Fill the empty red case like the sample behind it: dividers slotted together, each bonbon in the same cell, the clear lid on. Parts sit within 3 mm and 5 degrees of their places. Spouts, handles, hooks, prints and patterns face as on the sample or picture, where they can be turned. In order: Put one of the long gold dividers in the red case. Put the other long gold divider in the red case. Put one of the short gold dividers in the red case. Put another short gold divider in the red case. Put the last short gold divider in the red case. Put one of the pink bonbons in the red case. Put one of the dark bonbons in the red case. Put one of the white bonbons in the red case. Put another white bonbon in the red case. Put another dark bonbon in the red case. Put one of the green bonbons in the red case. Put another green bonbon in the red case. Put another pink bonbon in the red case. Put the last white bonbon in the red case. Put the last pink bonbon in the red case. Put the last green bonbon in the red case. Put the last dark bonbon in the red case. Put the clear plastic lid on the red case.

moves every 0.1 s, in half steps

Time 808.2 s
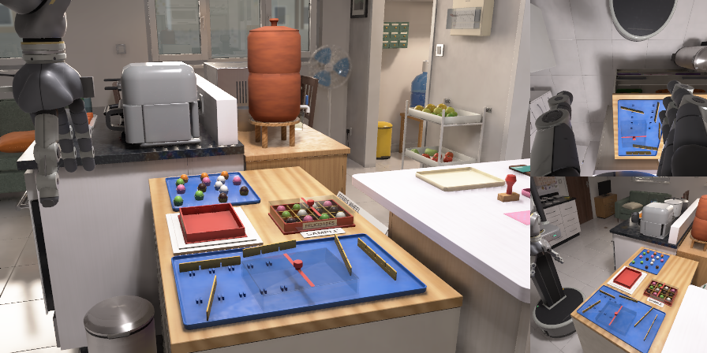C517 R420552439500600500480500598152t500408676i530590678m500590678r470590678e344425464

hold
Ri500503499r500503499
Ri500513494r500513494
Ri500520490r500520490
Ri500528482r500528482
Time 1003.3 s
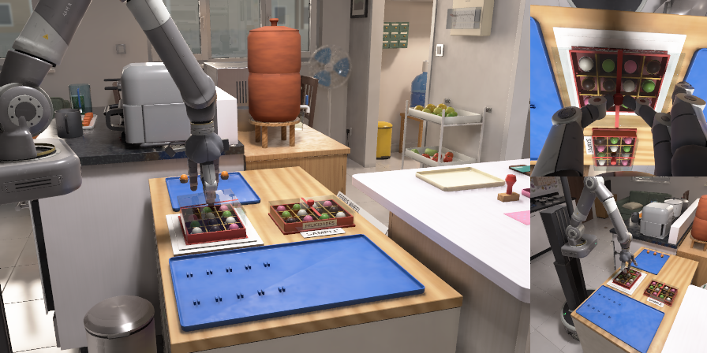C517 R464605568505600503475498597013t500480675i530601674m500516676r470601674e407454551

R504504506
R502504505497500501500
R502508501494500504500
R502516501
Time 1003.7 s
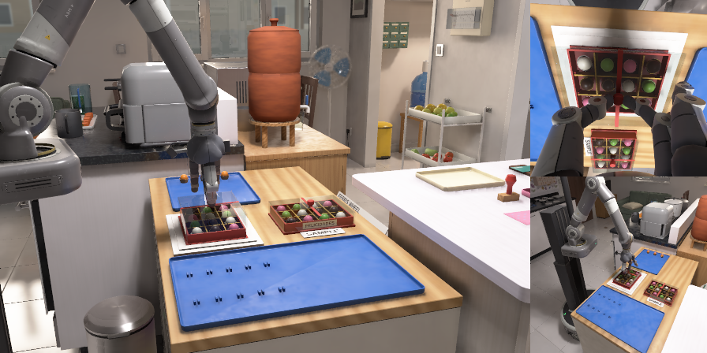C517 R464606569504600501475500597013t500480675i530601674m500516676r470601674e409455554

R500524500
R501526498
R500524500
hold
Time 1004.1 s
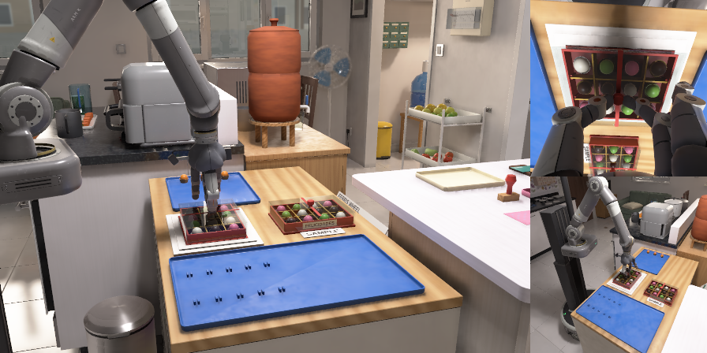C517 R465612569503600500475501597013t500480675i530601674m500516676r470601674e413458556

R500498500
hold
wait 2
Rt500510496i500503498m500483493r500503498
Rt500501500i500501500m500499500r500501500
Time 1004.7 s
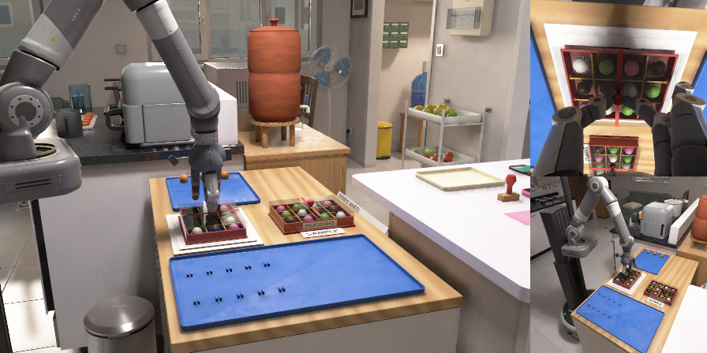C517 R465612569503600500475500597013t500480675i530601674m500516676r470601674e413458556

Rt500498500m500501500
Rt500498500m500502500
Rt500497499m500503499
R500500500499500502500t500492500i500507496m500509500r500507496
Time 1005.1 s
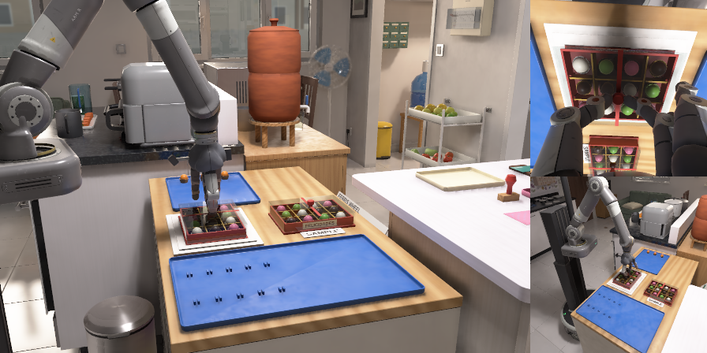C517 R465612569503600500475500597018t500477675i530602674m500519677r470602674e413458556

Rt500485501i500513491m500516501r500513491
Rt500487501i500511492r500511492
Ri500510493r500510493
Ri500512491r500512491
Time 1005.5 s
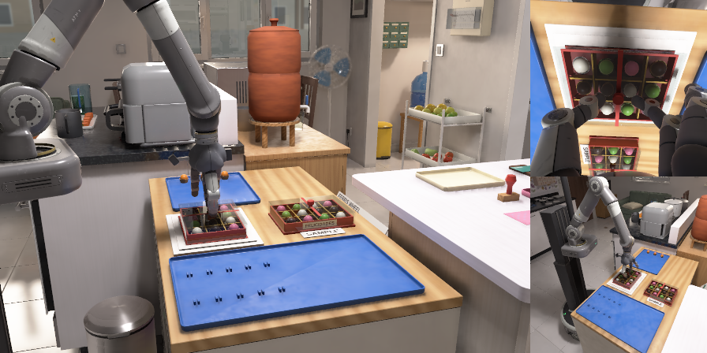C517 R465612569502600500475501597046t500465676i530614666m500534678r470614666e413458556

Rt500498500i500510491r500510491
Ri500507494r500507494
R498490499t500499500i500505496r500505496
R498474499
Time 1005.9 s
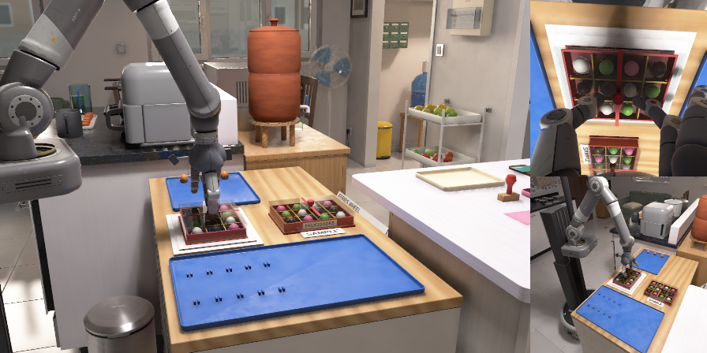C517 R465611569502600500475501597049t500463676i530622659m500535678r470622659e412458556

R496450498
R493424496
R482408491
R467402485
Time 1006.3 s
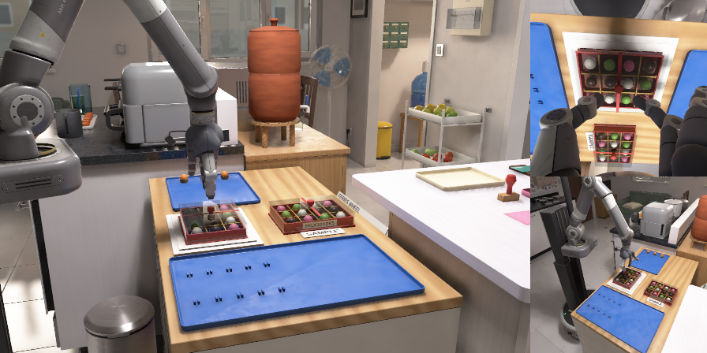C517 R463596568503600500475500597049t500463676i530623659m500535678r470623659e401450549

R456410480
R453426478
R464450482
R484478492
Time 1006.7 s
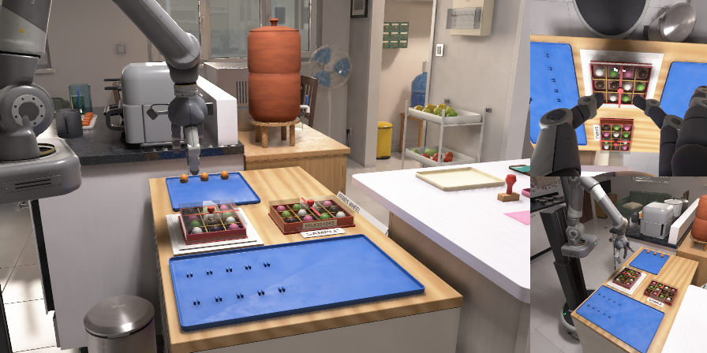C517 R454581564503600501475500597049t500462676i530623659m500535678r470623659e385443536

hold
hold
hold
hold
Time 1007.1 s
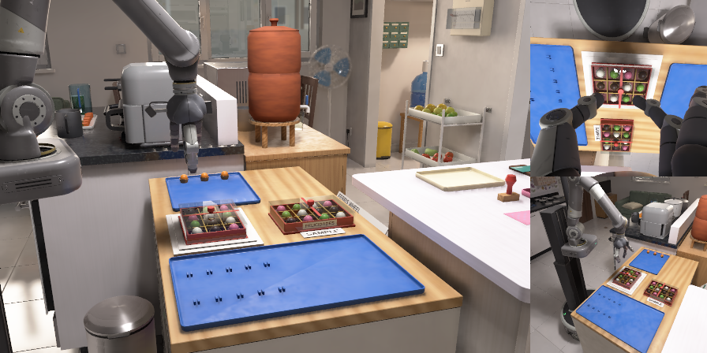C517 R453579564502600500475501597049t500463676i530623659m500535678r470623659e384443536

hold
hold
hold
hold
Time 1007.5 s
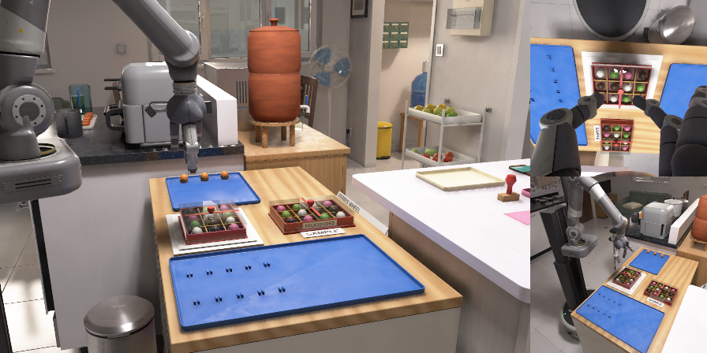C517 R453579564502600500475501597049t500462676i530623659m500535678r470623659e384443536

hold
hold
hold
hold
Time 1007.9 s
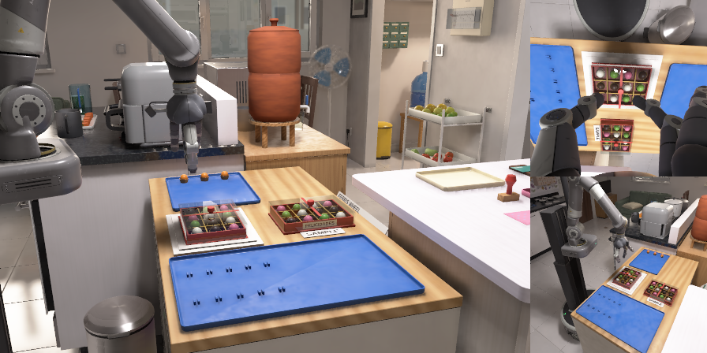C517 R453579564502600500475501597049t500463676i530623659m500535678r470623659e384443536

done
